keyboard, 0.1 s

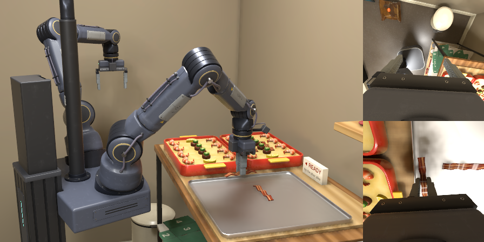R 212 544 1393, 1 100 0, 34 0 -94, 16. L -318 336 1908, 0 100 0, 95 0 31, 110. Base. Camera 601, 0 25 97, 100 0 0

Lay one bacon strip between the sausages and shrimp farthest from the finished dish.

R> a9 r11 w13 q5 x2
